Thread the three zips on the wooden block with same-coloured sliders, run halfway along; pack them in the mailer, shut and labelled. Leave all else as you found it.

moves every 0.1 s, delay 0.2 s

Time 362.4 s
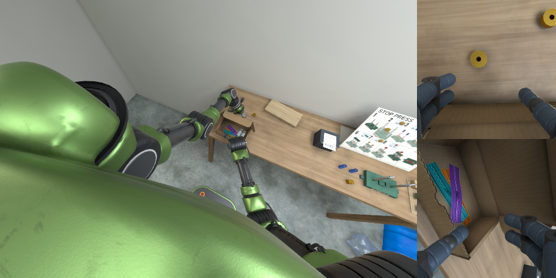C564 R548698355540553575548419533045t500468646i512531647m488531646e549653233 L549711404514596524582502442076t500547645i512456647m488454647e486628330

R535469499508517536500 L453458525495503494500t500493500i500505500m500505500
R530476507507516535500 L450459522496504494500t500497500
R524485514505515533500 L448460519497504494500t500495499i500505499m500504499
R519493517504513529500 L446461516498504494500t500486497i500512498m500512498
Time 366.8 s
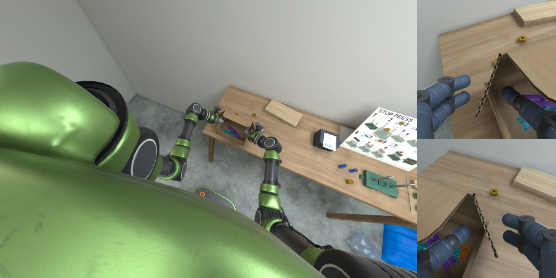C564 R570695366519558580598482490038t500472646i512527647m488527646e555653236 L519695393556558559562518424037t500527646i512473646m488473646e458653290

Rt500505500i500495500 Lt500494500
Rt500505500i500495500m500495500 Lt500494500i500505500m500505500
Rt500505500i500495500m500495500 Lt500494500i500505500m500505500
Rt500505500i500495500 Lt500494500
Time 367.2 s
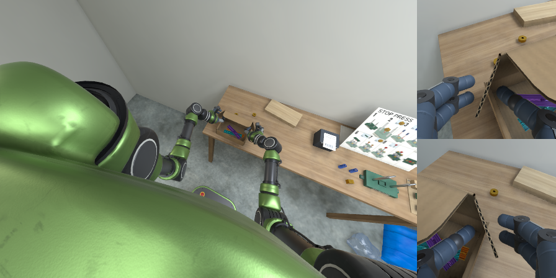C564 R570695366519558580598482490027t500477645i512522647m488522646e555653236 L519695394556558559562518424026t500521646i512478646m488478646e458653290

Rt500505500i500495500m500495500 Lt500494500i500505500m500505500
Rt500505500i500495500m500495500 Lt500494500i500505500m500505500
Rt500505500i500495500 Lt500494500
Rt500505500i500495500m500495500 Lt500494500i500505500m500505500
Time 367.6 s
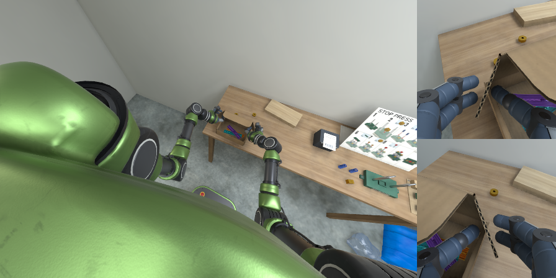C564 R570695366519558580598482490016t500483646i512516647m488517646e555653236 L519695394556558559562518424014t500514646i512483646m488483646e458653290

Rt500505500i500495500m500495500 Lt500494500i500505500m500505500
Rt500505500i500495500m500495500 Li500505500m500505500
Rt500505500i500495500m500495500 Lt500500499i500505500m500500499
Rt500503500i500494500m500499500 Lt500500499i500505500m500500499
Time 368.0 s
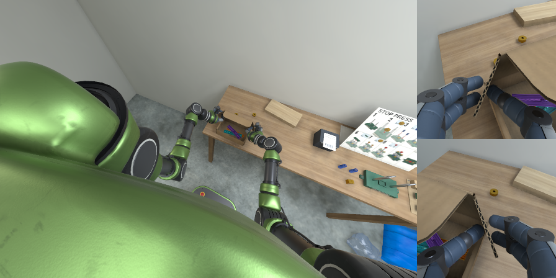C564 R570695366519558580598482490005t500489646i512511647m488512647e555653236 L519695394556558559562518424003t500508646i512488647m488487647e458653290

Rt500504498i500497499m500496499 Li500505500
Rt500512493i500492495m500490495 Lt500498499i500500499m500501500
Rt500520488i500487492m500483491 Lt500490495i500505497m500507497
Rt500521488i500485492m500481491 Lt500482491i500511494m500514495
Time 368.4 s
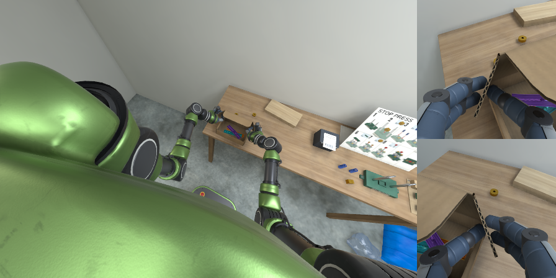C564 R570695366519558580598482490001t500491646i512506647m488511647e555653236 L519695394556558559562518424002t500509646i512493647m488486646e458653290

Lt500477487i500516492m500518492
hold
R500499498
R499499498501501501500 L500499499500499499500
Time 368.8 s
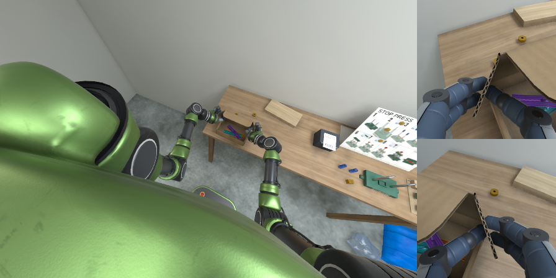C564 R570695366519558580598482490000t500493644i512505645m488510646e555653236 L519695393556558559562518424000t500506645i512494645m488488646e458653290

R499500498501502501500 L500499499500498499500
L500499498499497499500
R499499499500503502500 L500499498499497499500
R498499499500503502500 L501499497499497499500
R498499499500504503500 L501500497498496498500
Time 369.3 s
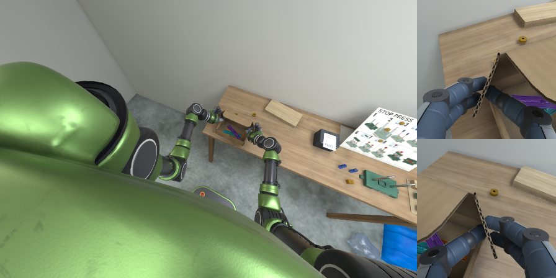C564 R570695366519557580598483489000t500493644i512505645m488510646e555653236 L519695393556558560563517425000t500506644i512494645m488488646e458653289

R497499499500505503500 L502500496498495498500
R496499499501506503500 L502499496497494498500
R495499500501508504500 L503499495497492497500
R494499500501509504500 L504499495497491497500
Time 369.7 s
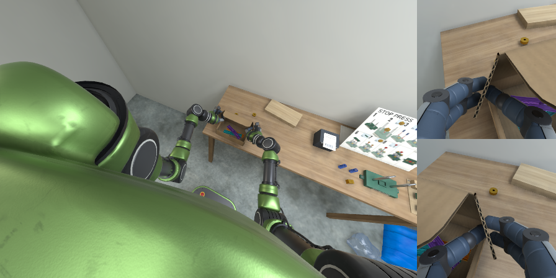C564 R569695366521558579598486485000t500493644i512505645m488509646e555653235 L520696393554558561567514427000t500506644i512494645m488488646e458653288

R494499501501510505500 L505499495497490496500
R494499501502510505500 L505499495497490496500t500481489i500516492
R494499502502512505500 L505499495497488495500
R493499502502516506500 L507499495496485495500
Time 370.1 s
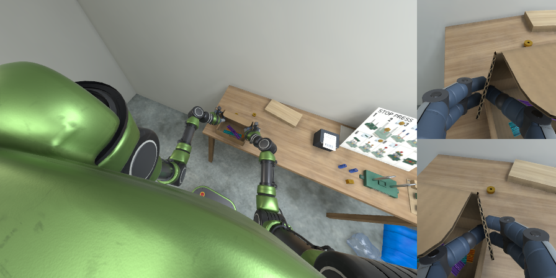C564 R568695366526559577596490475000t500493644i512506646m488509646e554653234 L521696392550559564574510434000t500505644i512493646m488489646e458654285

R492499502503519507500 L507499494496481494500
R492500502504520507500 L507500494497480493500
R492501501506517505500 L506500493499483492500
R493502498508512502500 L503503492503488492500
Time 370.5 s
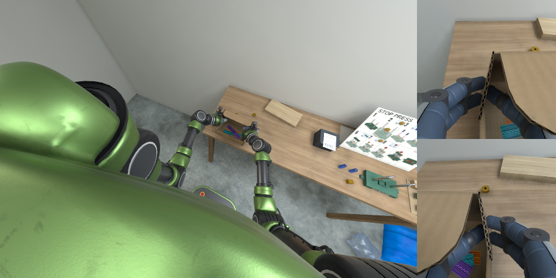C564 R566696367535559572591497458000t500493644i512507646m488508646e553653234 L522696391542559569585503447000t500505644i512492646m488490645e457654280

R493505495510506498500 L500505492507494493500i500518491
R494508492512501495500 L497508491511499494500
R494510490512496492500 L495510490513503495500
R496512489512494491500 L494512490514505496500
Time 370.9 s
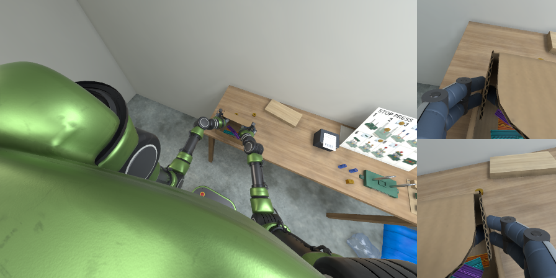C564 R565696367545555571583504444000t500493644i512507646m488508646e552654232 L523696389535555576592495461000t500505644i512492646m488490645e455654274

R496512490511494490500 L494512491514506497500
R497512491510495491500 L496511492514506497500
R498511493510496491500 L497511493513505497500
R498511493510496491500 L497510494513504496500
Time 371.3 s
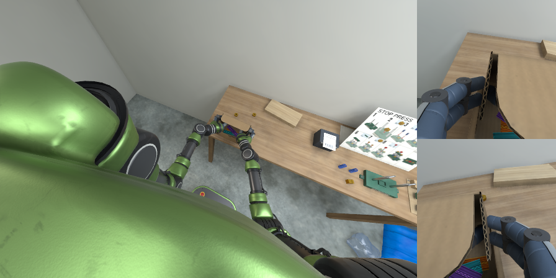C564 R563699365546542578585504448000t500493644i512507646m488508646e552654228 L522699388539543581591496458000t500505644i512492646m488490645e454654271

R498512494510497491500 L498510494513503496500
R498512495511498491500 L498511495514502495500
R499511495511499492500 L498510495513502495500
hold
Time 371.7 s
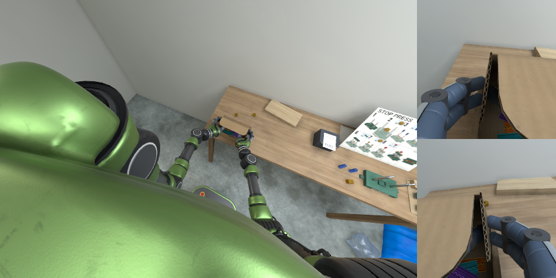C564 R562703363546526585588500453000t500493644i512507646m488508646e552654227 L520703386545527585588500453000t500505644i512492646m488490645e454654271

R501503498505500497500
hold
L500500499501500500500
hold
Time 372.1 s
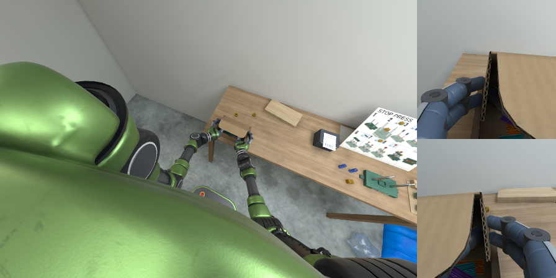C564 R562705362546514587588499453000t500493644i512507646m488508646e552654229 L520705385548515587588501452000t500505644i512492646m488491645e455654273

hold
L500500499
Rt500517491i500485493m500486493 Lt500483491i500517492m500512495
Rt500508496i500493497m500494497 Lt500492496i500508497m500506498
Rt500499500i500501500m500501500 Lt500501500i500499500m500499500
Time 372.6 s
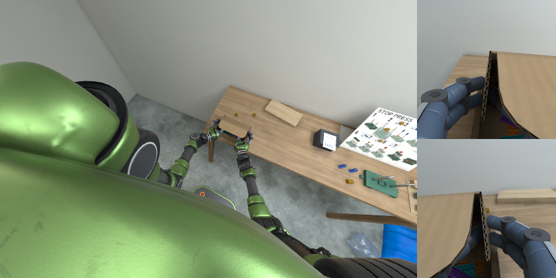C564 R562705362546513588588499453000t500493644i512507646m488508645e552654230 L520705385548514587588501452000t500506645i512492646m488491645e455654273

Rt500498500i500502500m500502500 Lt500502500i500498500m500498500
Rt500498500i500503500m500503500 Lt500503500i500497500m500497500
Rt500497500i500504500m500504500 Lt500503500i500497500m500496500
Rt500493500i500506500m500506500 Lt500512500i500490500m500490500
Ri500506501m500506501 Lt500520501i500480500m500480501
Rt500495501 Lt500526501i500473500m500474501
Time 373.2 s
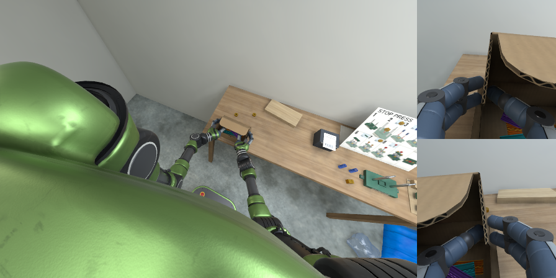C564 R562705361546514588588499453004t500490645i512510646m488511646e551654230 L520705385548514587588501452004t500509645i512488646m488487646e454654273

Lt500529500i500472500m500471501
Rt500499501i500501500 Lt500529500i500472500m500471500
Rt500499500 Lt500527500i500476500m500474500
Lm500484500
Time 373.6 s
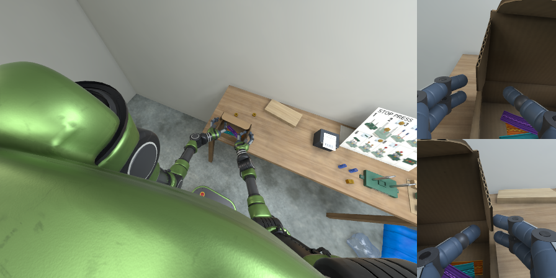C564 R562705361546514588589499453016t500483645i512516647m488516647e551654229 L520705385548514587588501452053t500534646i512464647m488463647e454654273

Lt500510499m500493499
hold
R499499497 L499499497
R498499495 L498499495
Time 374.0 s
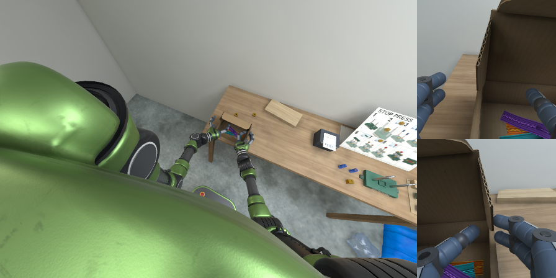C564 R562705361546514588589499453017t500482645i512516647m488516647e551654229 L520705385548514587588501452102t500560646i512441647m488440647e454654273

R494498489 L494498489
R490496481 L490496482
R488495473 L484495475
R488495466 L479494471
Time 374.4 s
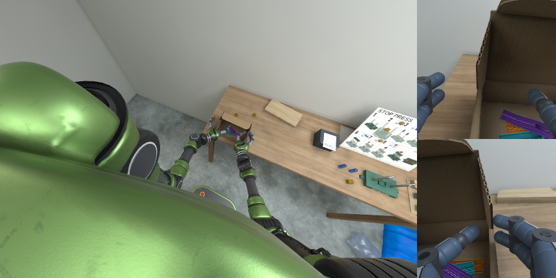C564 R562705361546514588588499453017t500482645i512516647m488516647e551654228 L519705384548514587588501452104t500561645i512441647m488440646e454654272

R490495470498498499500 L477494476
R493495478494497498500 L477495485
R495496487492496498500 L478495494
R498496491490496497500 L479495499500500500500
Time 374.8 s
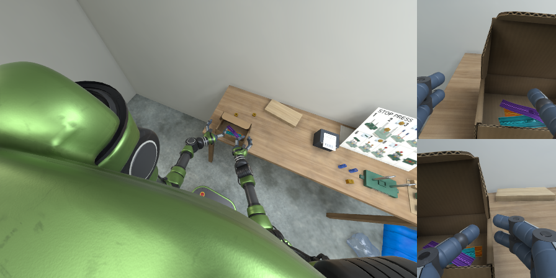C564 R558704351546514588589498454017t500482645i512517647m488516647e552654218 L513703375548514587588501452104t500561645i512440647m488440646e452654262

R499496492490496496500 L482492506498501500500
R500496492490496495500 L486488513495503500500
R500497491490496495500 L489483519493504500500
R500497492490495495500 L490482522492505500500
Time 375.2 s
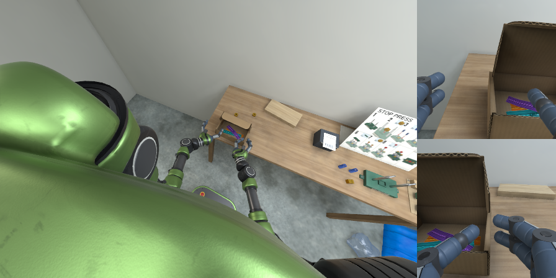C564 R556702347542522588591491459017t500482645i512517647m488516647e552654212 L506702374548515586587501451104t500561645i512440647m488440646e452653259

R499496490487493493500 L491483529489505501500
R498495488483491490500 L494486538486506503500
R498492485479489487500 L499488546482506505500
R496487483475486484500 L510491551476507509500
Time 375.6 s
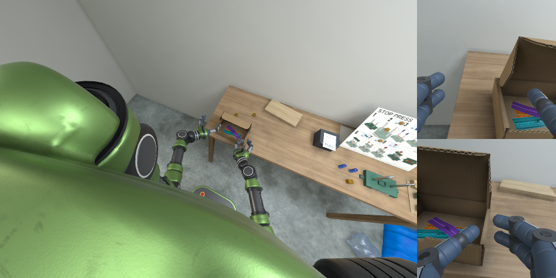C564 R556701345538530588592481467017t500482645i512517647m488516647e552654208 L502697382553523582585496447104t500561645i512440647m488440646e454654265

R493481481473483482500 L523494551472507513500
R490474483472480480500 L540499540470506516500
R486469489472479479500 L552503526472504518500
R483466499473478479500 L560508512476503518500
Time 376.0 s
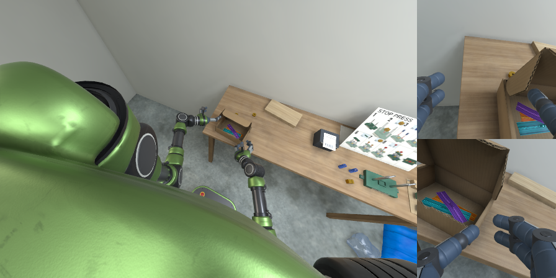C564 R554698340530547583591460489017t500482645i512517647m488517647e551653206 L505694398556546569581489442104t500561645i512440647m488440646e455654285

R480466512474477479500 L563511503479502517500
R480470528475477479500 L564515499482501517500
R481477541476478479500 L562517497484501517500
R485485547479481481500 L557520497486501517500
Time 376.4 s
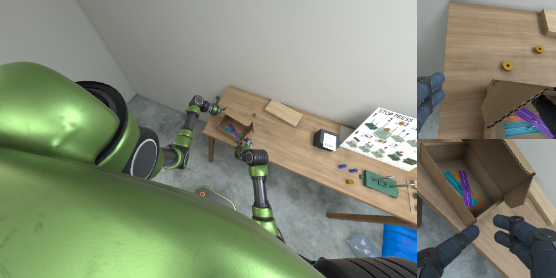C564 R548688338525565572577441526017t500482645i512517647m488517647e552654217 L523698404546574549580488442104t500561645i512440647m488440646e462649304

R489492546482484483500 L550520497487500517500
R494499539485486484500 L538518497489500516500
R497502529487488486500 L526516497491500514500
R499502516 L513517496491500510500
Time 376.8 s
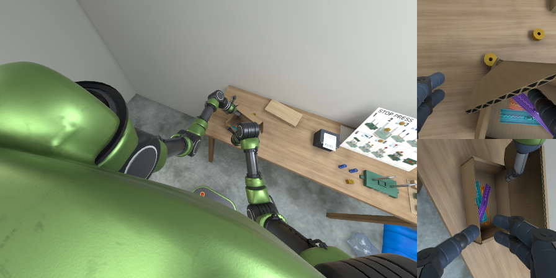C564 R543683352526576560553437557017t500482645i512517647m488517647e548651244 L542705403530589534582494443104t500561645i512440647m488440646e475641317

R499500506496496496500 L505518495491500507500
L499516493492500505500
L496512492494500504500
L495507491
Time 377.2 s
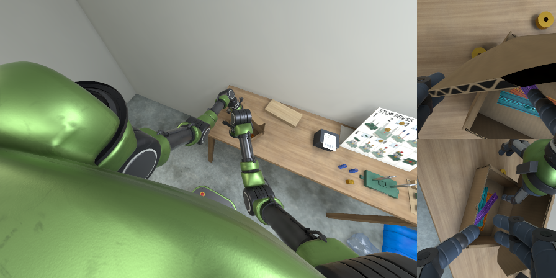C564 R543684359529579554538438569017t500482645i512517647m488517647e545646257 L549711402517596523582499443104t500561645i512440647m488440646e484631327

L495503491
hold
hold
hold
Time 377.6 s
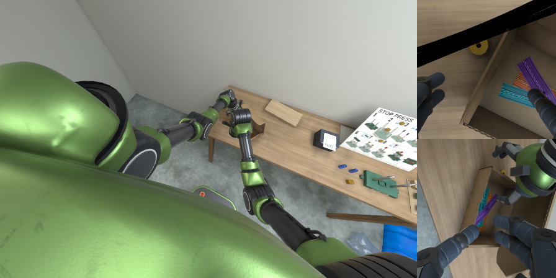C564 R542684359529579554538439569017t500482645i512517647m488517647e545646257 L547715400514597518582499443104t500561645i512440647m488440646e486629329

hold
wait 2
L500498498
R500499498 L500498497
hold
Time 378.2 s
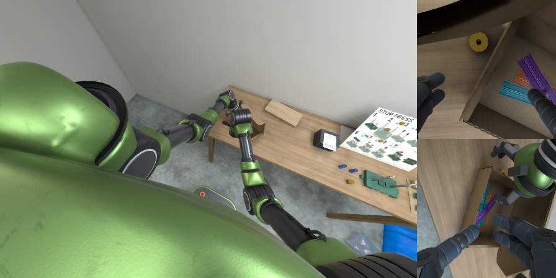C564 R543684359529579554538439569017t500482645i512517647m488517647e545646257 L547715399514597518582499443104t500561645i512440647m488440646e485630328

hold
hold
R499497496504505505500t500495500i500505500m500505500 L494497497t500494500i500505500m500506500
R498496494508510510500t500486500i500514500m500514500 L487495496t500487500i500512500m500513500
